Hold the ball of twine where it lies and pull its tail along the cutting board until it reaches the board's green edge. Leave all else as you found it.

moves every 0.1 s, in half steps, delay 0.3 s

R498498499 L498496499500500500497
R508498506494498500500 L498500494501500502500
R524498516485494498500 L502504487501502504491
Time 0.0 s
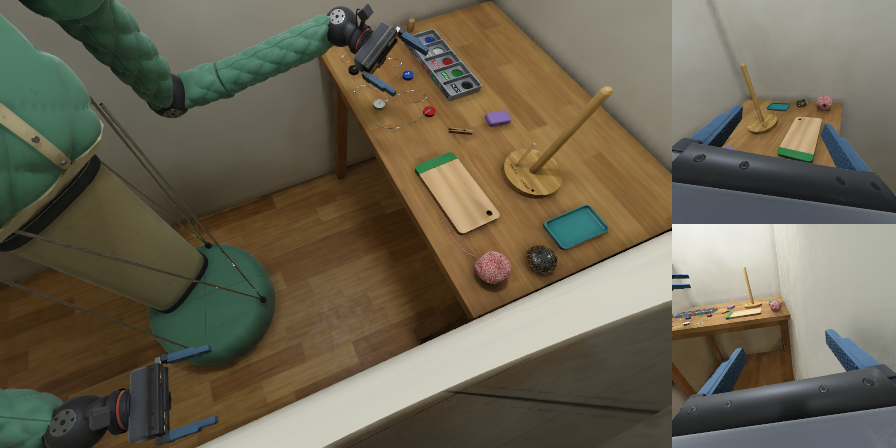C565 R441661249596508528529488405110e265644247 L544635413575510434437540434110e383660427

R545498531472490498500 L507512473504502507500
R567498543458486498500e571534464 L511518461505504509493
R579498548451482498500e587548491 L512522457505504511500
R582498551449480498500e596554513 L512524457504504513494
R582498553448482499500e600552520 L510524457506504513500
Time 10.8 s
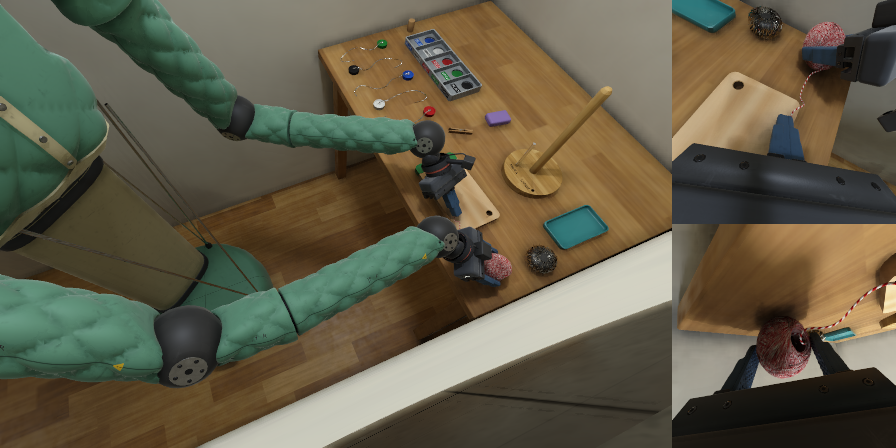C565 R593688308579560487516500599070e437629262 L577690346546568443422500437000e430663408

L498496501
hold
hold
L504496513
L510496533
L511496557
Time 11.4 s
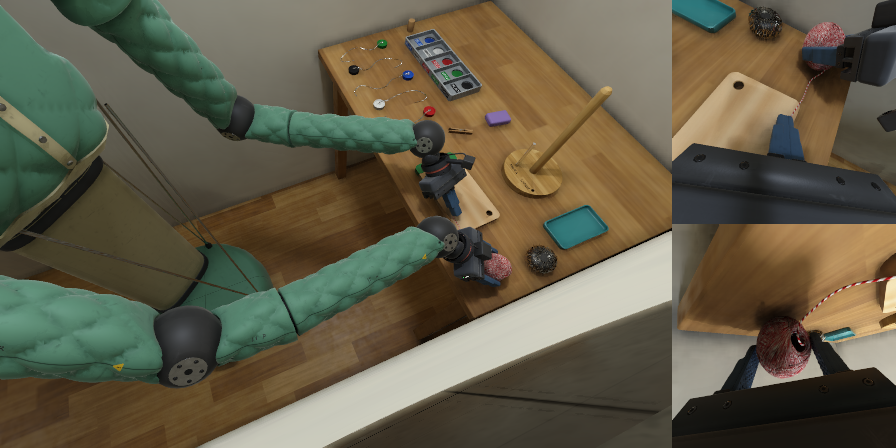C565 R593688308579560487516500599070e437629262 L577690346546568443422500437000e429663408

L503498572502498501500
L495496581
L486496581
L482496580500498500500
L477496578
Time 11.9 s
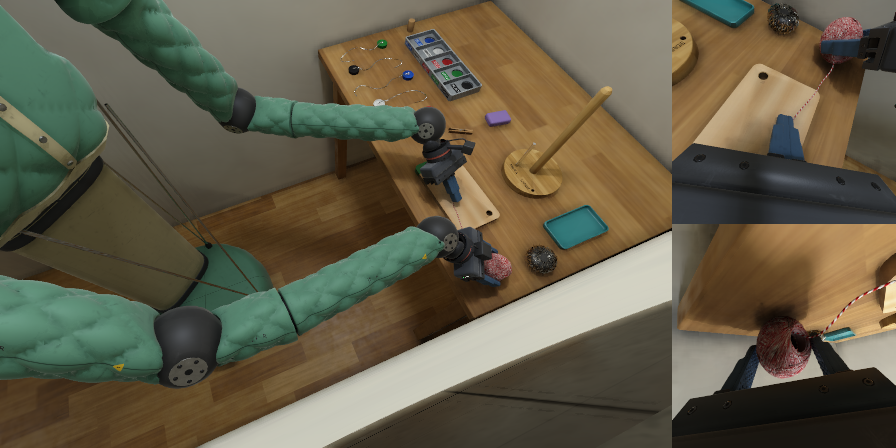C565 R593688308579560487516500599070e437629262 L579690359546569444423500437000e430662414

L476494580e485486546
L473498579502498501500
L472498581
L473496579
L473496579
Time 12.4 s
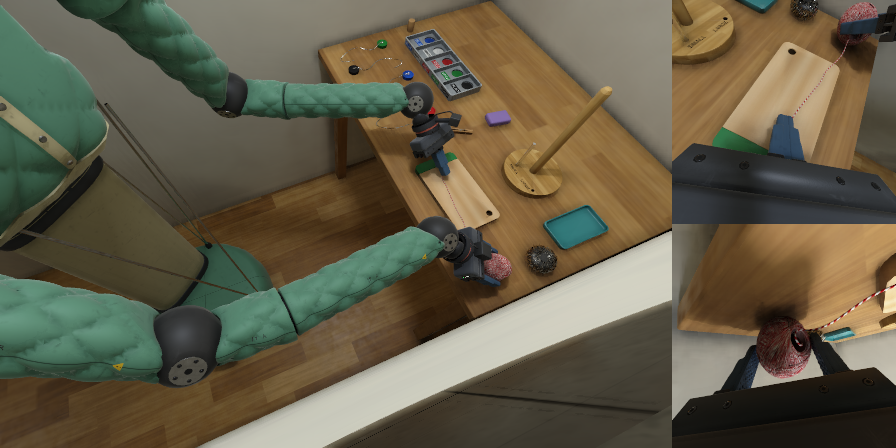C565 R593688308579560487516500599070e437629262 L574690380546569445423500436000e424659425

L473498577500498500500
L474498573
L476498566
L482496553502500501500
L487496533
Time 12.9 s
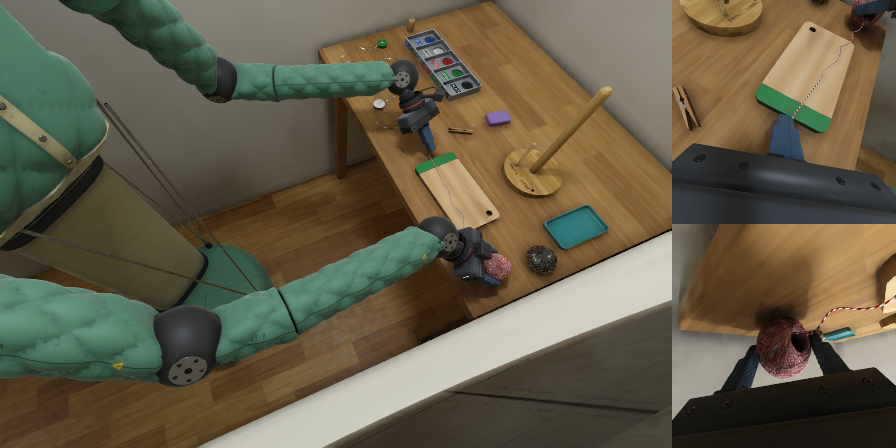C565 R593688308579560487516500599070e437629262 L568690401547570446424500435000e416656436

L497494503
L504496478
L514498454499498498500
L518498440
R498498499 L519498432498500499500
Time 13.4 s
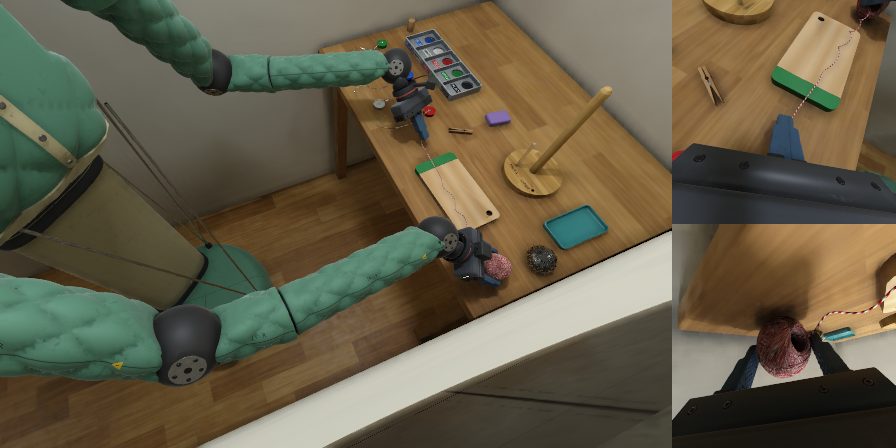C565 R593688308579560487516500599070e437629262 L565690409546571446424500435000e412654441

L519498436
L516500443
L513502452e529506479
L510502464
L506504477499500498524
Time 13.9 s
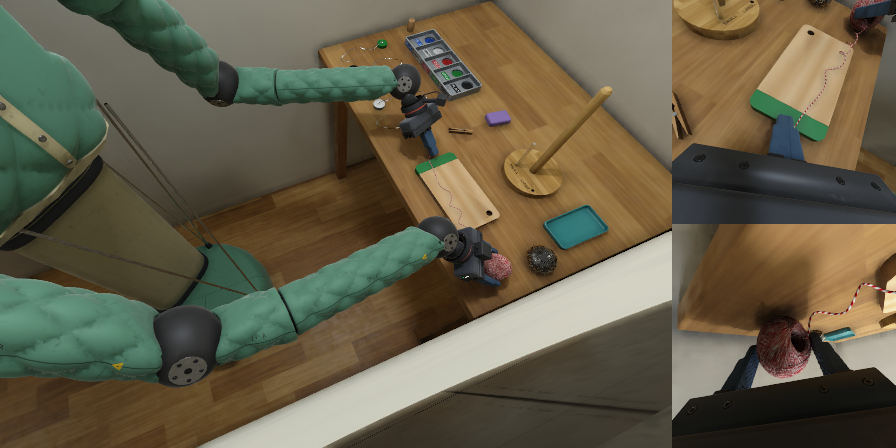C565 R593688308579560487516500599069e437629262 L570690394547570446425500434000e417657433

L501500489
hold
hold
hold
hold
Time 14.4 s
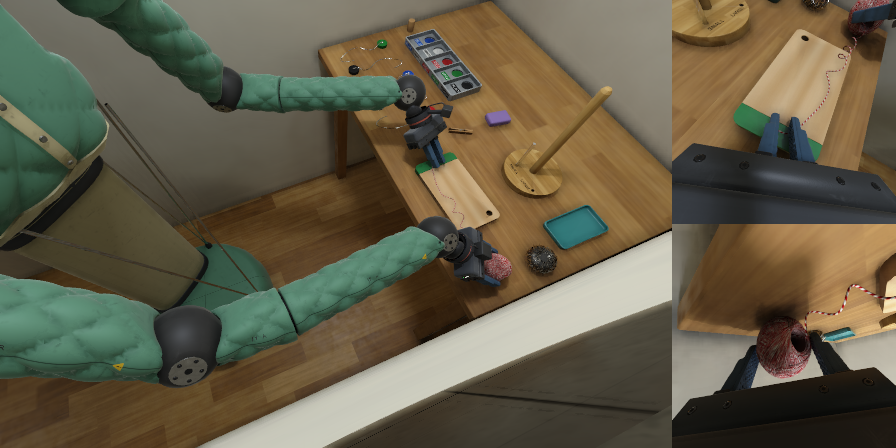C565 R593688308579560487516500599070e437630261 L572692387548569446425500434024e420658430

hold
L498496499
L498496501
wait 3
R498498499500500500534 L496486499500500500503
R498498499500500500540 L494474502500500500507
R496496499 L493460504
R492490500 L490450509500500500511
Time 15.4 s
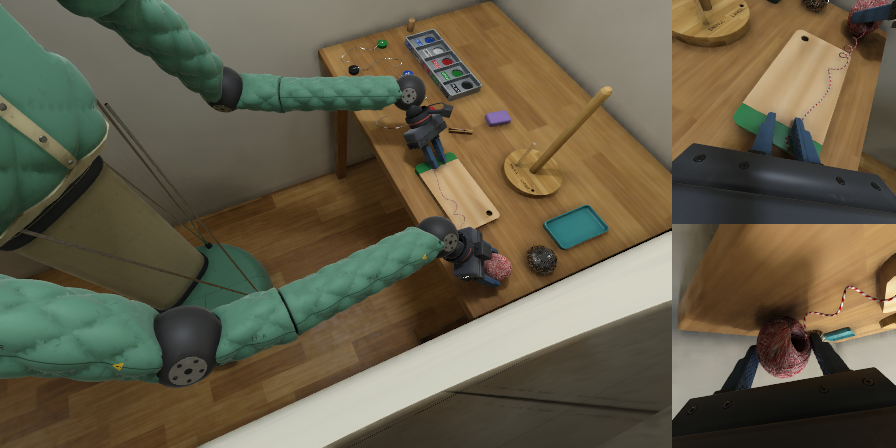C565 R593688308579560487516500599070e437630261 L572692387548569446425500434024e420658429

R482482501 L485446513
R470472505 L482448516500500500505
R454456507 L480452516
R443442506 L480452518500500500505
R440434509e474518468 L479452521
